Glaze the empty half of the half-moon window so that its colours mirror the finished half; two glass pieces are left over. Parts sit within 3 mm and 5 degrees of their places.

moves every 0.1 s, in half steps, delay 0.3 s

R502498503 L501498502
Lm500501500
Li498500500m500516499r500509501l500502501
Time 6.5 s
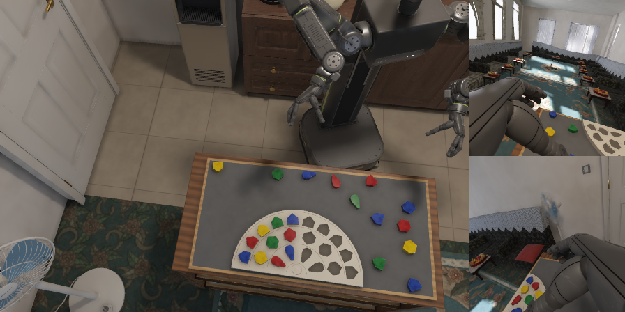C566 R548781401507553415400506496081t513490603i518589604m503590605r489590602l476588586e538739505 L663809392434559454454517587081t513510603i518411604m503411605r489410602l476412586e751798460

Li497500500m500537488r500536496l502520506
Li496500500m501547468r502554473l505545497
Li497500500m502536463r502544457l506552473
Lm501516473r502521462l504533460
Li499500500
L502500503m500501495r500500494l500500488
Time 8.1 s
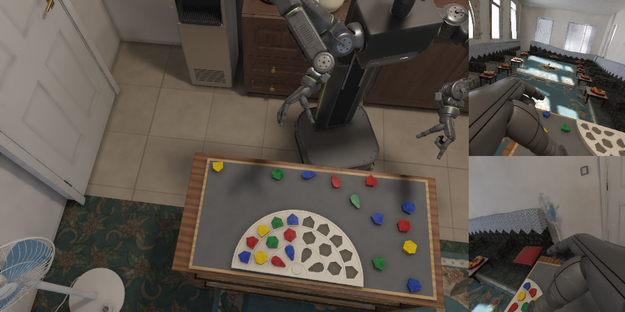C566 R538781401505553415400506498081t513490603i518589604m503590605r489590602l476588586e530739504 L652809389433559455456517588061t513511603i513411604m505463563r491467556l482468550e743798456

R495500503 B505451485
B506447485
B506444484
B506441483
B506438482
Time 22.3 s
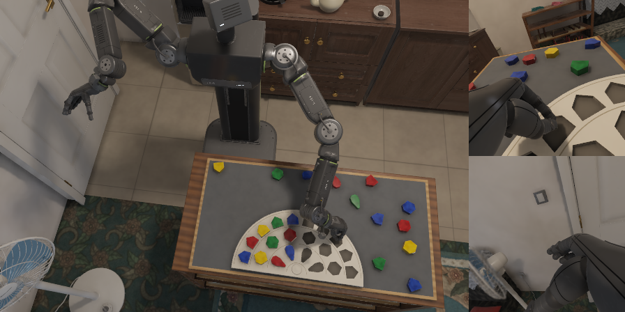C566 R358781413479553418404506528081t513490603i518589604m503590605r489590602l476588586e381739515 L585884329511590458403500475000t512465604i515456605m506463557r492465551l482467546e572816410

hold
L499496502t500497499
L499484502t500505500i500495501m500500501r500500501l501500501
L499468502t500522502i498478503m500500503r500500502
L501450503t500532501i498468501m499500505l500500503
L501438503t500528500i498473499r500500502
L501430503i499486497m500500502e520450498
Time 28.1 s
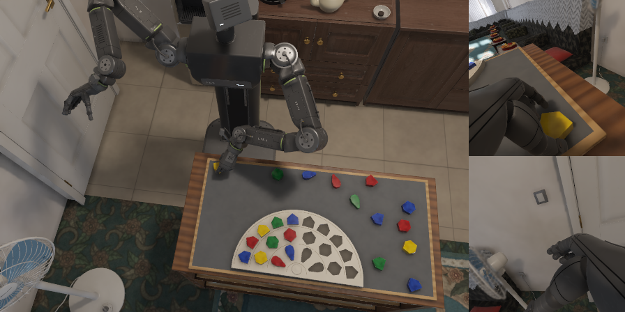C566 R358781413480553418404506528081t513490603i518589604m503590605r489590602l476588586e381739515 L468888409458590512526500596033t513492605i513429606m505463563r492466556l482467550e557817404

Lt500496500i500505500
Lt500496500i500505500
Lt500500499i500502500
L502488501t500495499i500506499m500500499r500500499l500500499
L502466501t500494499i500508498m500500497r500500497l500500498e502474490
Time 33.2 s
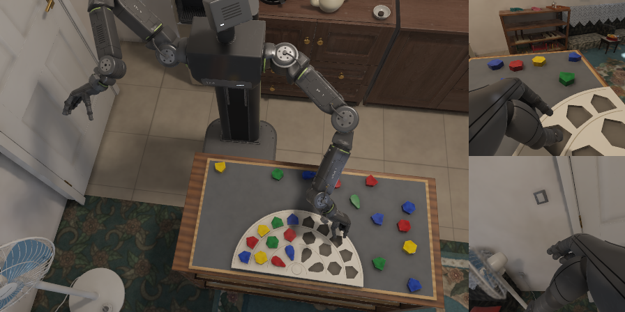C566 R358781413479553418404506528081t513490603i518589604m503590605r489590602l476588586e381739515 L584876331499580440400495495022t513486605i513439608m505464560r492466553l482466547e586805417

L389498576515574470500e516482513
L389498574514576473500t500499500r500501501l501501501
L391498575511576474500t500499500
L394500574510578476500
L396500575509578475500e505492504
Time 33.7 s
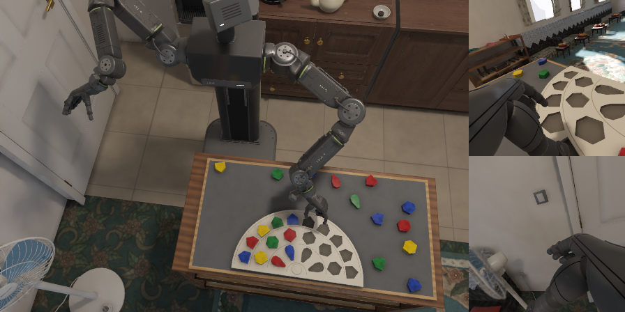C566 R358781413479553418404506528081t513490603i518589604m503590605r489590602l476588586e381739515 L561873347492589454411515544040t512497604i513426605m505464562r492466555l482466549e591801421

L395500572508580477500e499488497
L395500572508580477500e499494497
L395500570509580480500e498504499
L397500571507580479500
L397498571507580479500
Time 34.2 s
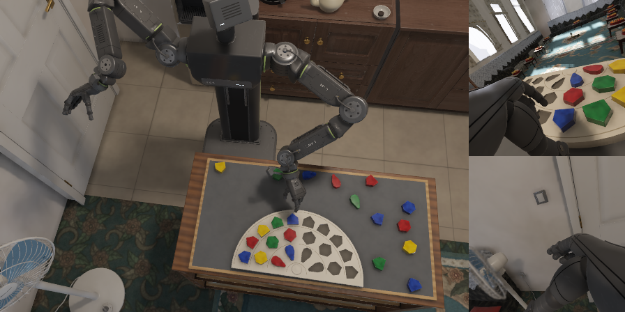C566 R358781413479553418404506528081t513490603i518589604m503590605r489590602l476588586e381739514 L541873361487593466448523582039t512496604i513425605m505464562r492466556l482467550e593799423

L397498571505580478500e485506485
L397500571506580476500
L397500571504580476500
L398500569502578475500
L397500571500578476500e445494450
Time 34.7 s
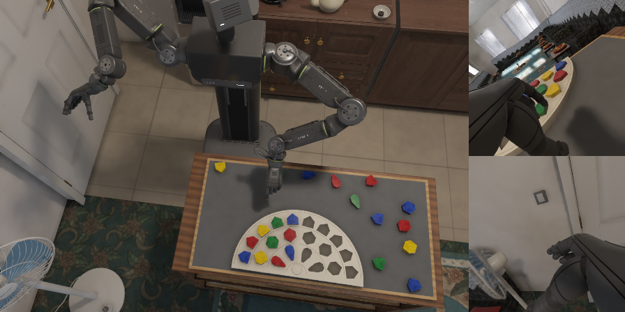C566 R358781413479553418404506528081t513490603i518589604m503590605r489590602l476588586e381739515 L516873377487597480512522597039t512496604i513425605m505464562r492466556l482467550e591799421

L396500573500578476500e431490444
L395498572498578475500
L394500574493578475500
L396504575491578474500
L401520572488574477500e375486446
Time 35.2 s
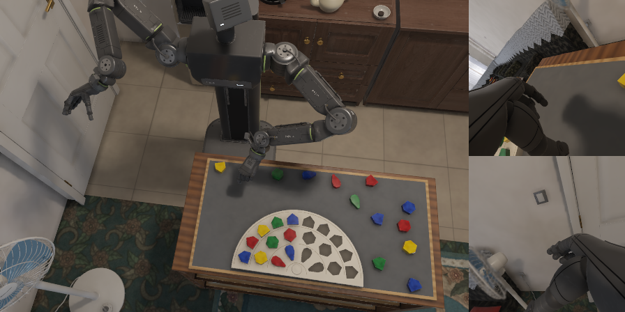C566 R358781413479553418404506528081t513490603i518589604m503590605r489590602l476588586e381739514 L494873392496599485567513573039t512496604i513425605m505464562r492466556l482467550e581799411

L410536568487568479500e373496456
L432552551489552486500e396516472
L456560535492534492500
L479546519
L493526510498506499500
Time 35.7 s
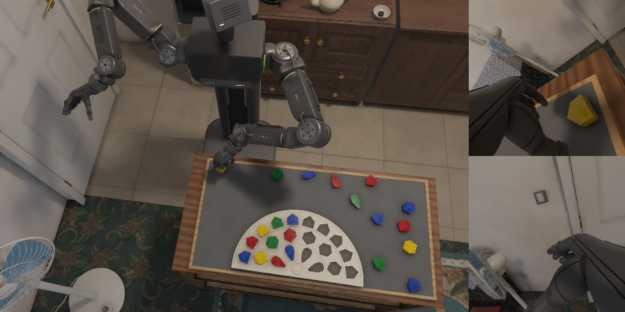C566 R358781413479553418404506528081t513490603i518589604m503590605r489590602l476588586e381739515 L473877407505597477596502527039t512496604i513425605m505464562r492466556l482467550e556796399

hold
hold
hold
L503510499500502500500t500498500i500502500
L505520498500504500500t500495500i500505500
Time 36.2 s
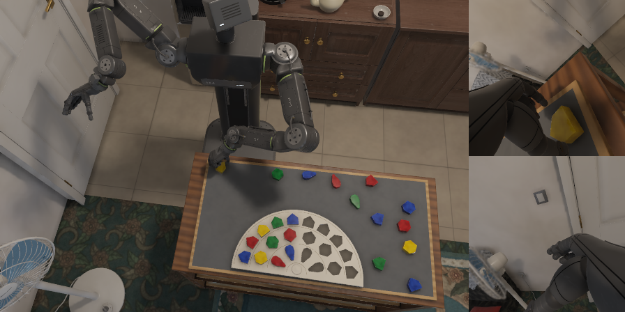C566 R358781413479553418404506528081t513490603i518589604m503590605r489590602l476588586e381739515 L468885410504597474599500516039t512496604i513425605m505464562r492466556l482467550e546801397

L505528498t500495500i500505500
L504526500t500496500i499505500e508528506
L502518501t500496500i500505500e509522504
Lt500496500i500505500
Lt500496500i500505500
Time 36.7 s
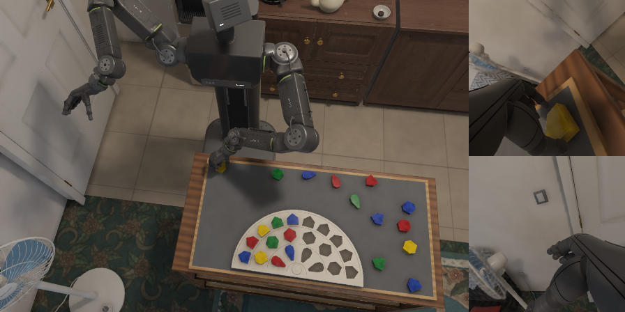C566 R358781413480553418404506528081t513490603i518589604m503590605r489590602l476588586e381739515 L469888410504597474599500515033t513492604i513430605m505464562r492466556l482467550e547803397

Lt500501500i500505500
Lt500498500i500503500
Lt501493499i501506499m500500498r500500499l500500499
L502490501t501487499i501510499m500500497r500500497l500500498
L502470501
L502464501t501487499i501512498m500500497l501500498
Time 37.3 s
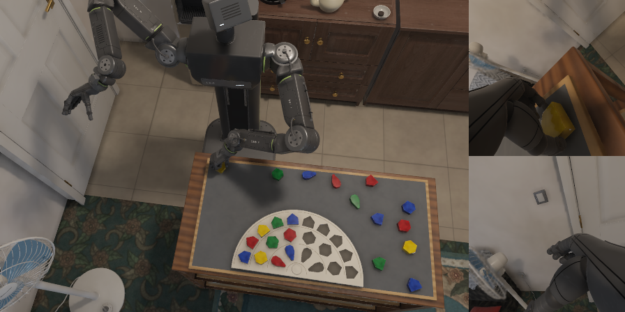C566 R358781413480553418404506528081t513490603i518589604m503590605r489590602l476588586e381739515 L469890409504597474599500515028t512490604i513435605m505464562r492466556l482467550e547806398

L503472503m500500497r500500498l501500498
Lr500500498
Lm500500497r500500498l500500498
L502498501
Lm500500497r500500498l500500498
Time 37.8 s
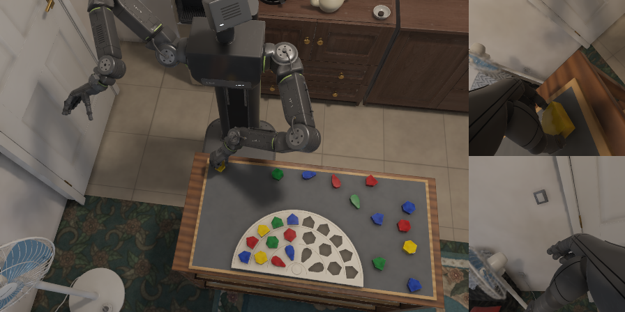C566 R358781413480553418404506528081t513490603i518589604m503590605r489590602l476588586e381739515 L469886409504597474599500515025t513487605i513436606m505463559r492467553l483467547e548802398

L502496501
L508478497500498500500
L520458489500492500500m500499499r500499498l500499499
L552450466500474500500e553456508
L585458441500456500500
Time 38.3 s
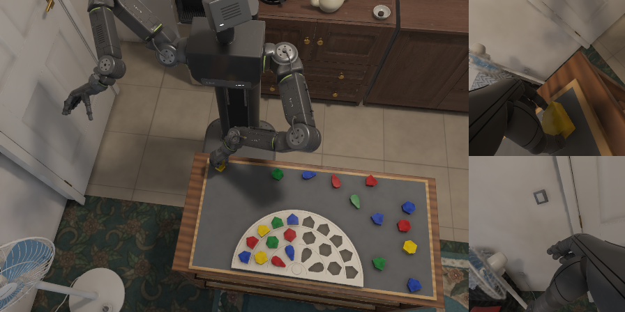C566 R358781413480553418404506528081t513490603i518589604m503590605r489590602l476588586e381739515 L469885409504597474599500515025t513488605i513436605m505463554r492467550l482467544e548802397

L613474421500442500500e614492539
L628488412500436500500t500488498r499499499l500499499
L634496408500432500500
L635498406498430499500
L635498406498430499500
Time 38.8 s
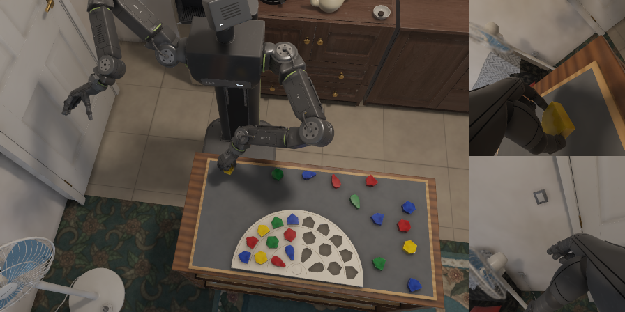C566 R358781413480553418404506528081t513490603i518589604m503590605r489590602l476588586e381739515 L481877401509597476593500536026t513488605i513436605m505462553r492466548l482466543e561796400

L635500406498430499500e571506553
L635500406498430499500
L637500405501430498500
L635498404501430498500
L635498404499430497500e517494516
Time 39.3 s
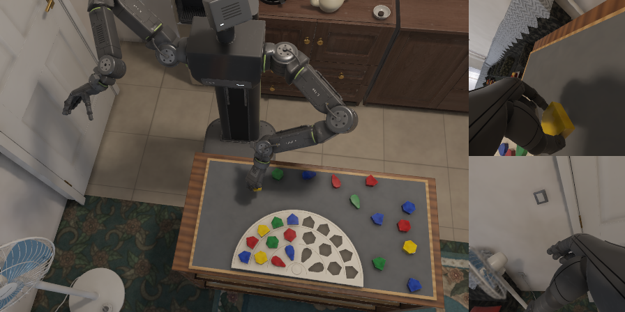C566 R358781413480553418404506528081t513490603i518589604m503590605r489590602l476588586e381739515 L510876380519597484564500577026t512488604i513436605m505462553r491465547l482465543e582797412

L635498404498430499500e508496508
L635498404498430499500e500498500
L636498404498430499500e488502488
L636498404499432497500e478504480
L636498404499432497500e466508468
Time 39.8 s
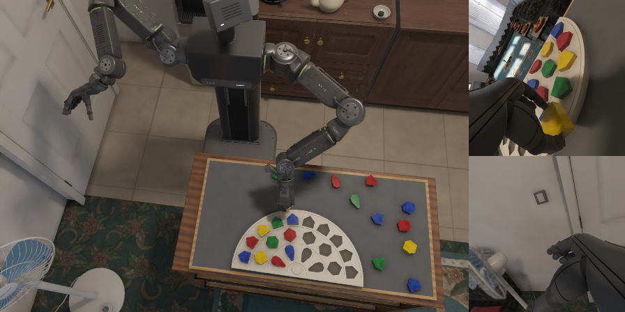C566 R358781413479553418404506528081t513490603i518589604m503590605r489590602l476588586e381739515 L539876360525597496517499598026t512488604i513436605m505462553r491465547l482465543e589796419

L633500405499432497500e455512463
L626506411498436499500
L610514422498442499500
L579528445496458498500
L547538466497474497500
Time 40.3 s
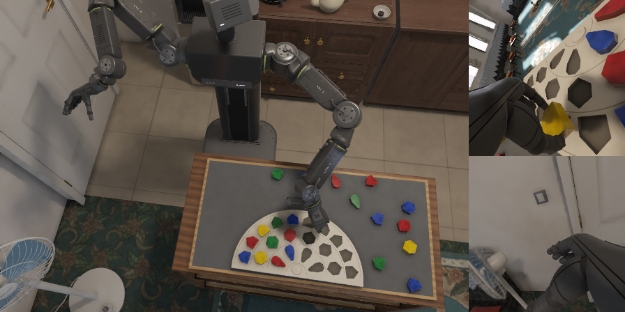C566 R358781413480553418404506528081t513490603i518589604m503590605r489590602l476588586e381739515 L569877339524597510467499594026t512488604i513436605m505462553r491465547l482465543e585797415

L522530485
hold
hold
L499500502
hold
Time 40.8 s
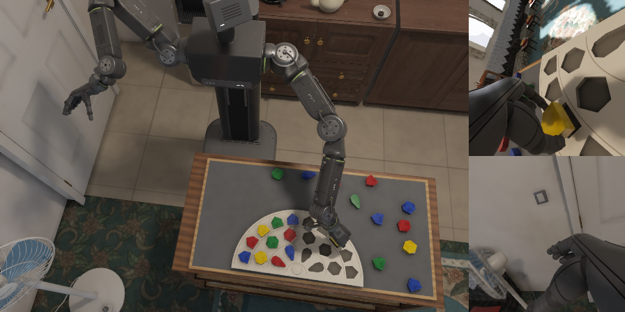C566 R358781413479553418404506528081t513490603i518589604m503590605r489590602l476588586e381739515 L585883328520597516440499580026t512488604i513436605m505462553r491465547l482465543e573806407

hold
hold
hold
L497498501
hold
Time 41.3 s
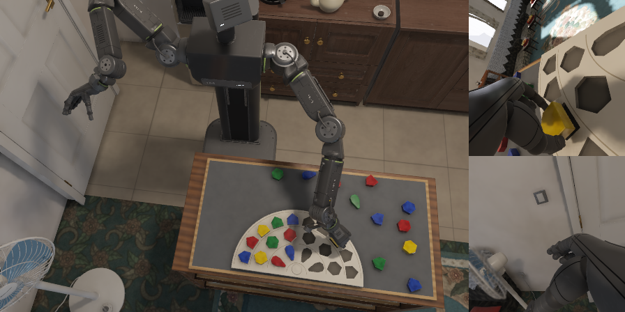C566 R358781413479553418404506528081t513490603i518589604m503590605r489590602l476588586e381739515 L585883328521596516440500580026t512488604i513436605m505462553r491465547l482465543e572806407

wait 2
L499498502500498500500
L498498499
L498500499
L500504500
L501508503
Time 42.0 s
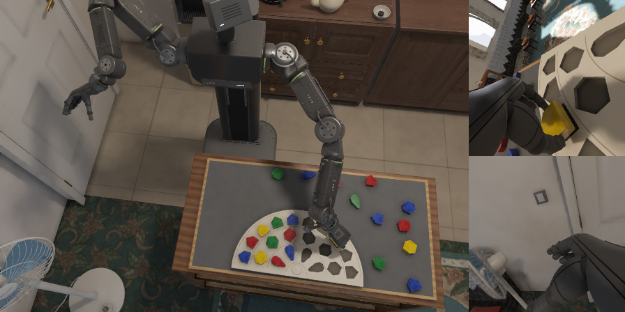C566 R358781413479553418404506528081t513490603i518589604m503590605r489590602l476588586e381739515 L585884328521596516440500580026t512488604i513436605m505462553r491465547l482465543e572806407

L501510503
L498512504
L499510502
L499506502
hold
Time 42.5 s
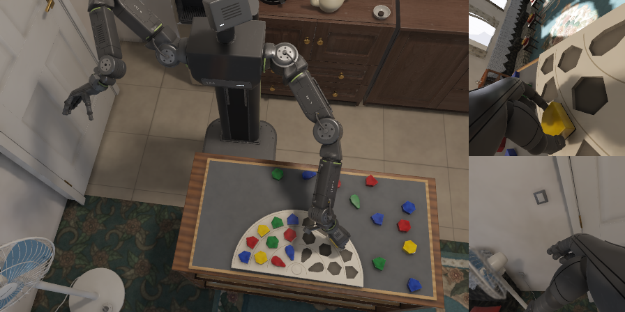C566 R358781413479553418404506528081t513490603i518589604m503590605r489590602l476588586e381739515 L585885327521596516440500580026t512488604i513436605m505462553r491465547l482465543e571808406

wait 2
L499498502501500498500t501491499i501509499r500499500
L499498502504500495500t500497500i500503500
Lt500501500i500499500r500501500
Lt500501500i500499500r500501500
L498496504501500498500t500502500i500498500
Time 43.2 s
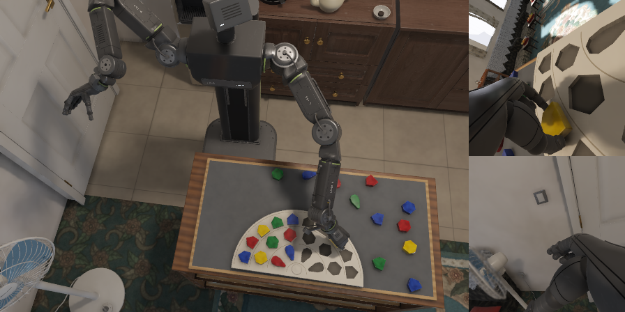C566 R358781413479553418404506528081t513490603i518589604m503590605r489590602l476588586e381739515 L585887327521596516440500580026t512488604i513436605m505462553r491465547l482465543e569809406

L498492504t500502500i500498500
L498478504t500505500i500494500m500500501r500500501l500500501
L505462504501502498500t500506500i500492500m500501505r500500503l500501503
L526448516502518496500m500501506r500499504
L554446530503534493500m500501506r500501505l500501505e581448540
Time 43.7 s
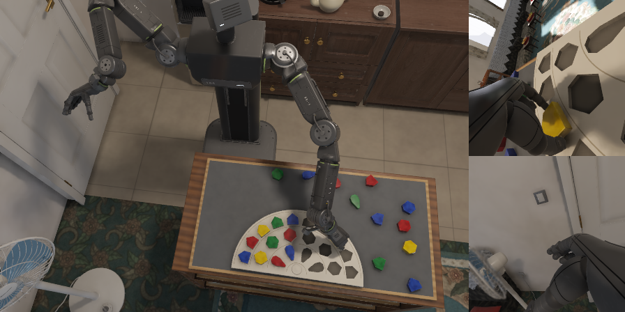C566 R358781413479553418404506528081t513490603i518589604m503590605r489590602l476588586e381739515 L585886327523596518440500580030t512490605i513433606m505462553r492465547l482465543e568809406

L579460545504552491500m500500504r500501503l500500503
L593478556507562490500m500500503r500500502
L600492561506568487500r500500502l500500501
L602498562504570486500
L602500562502570486500r500500502
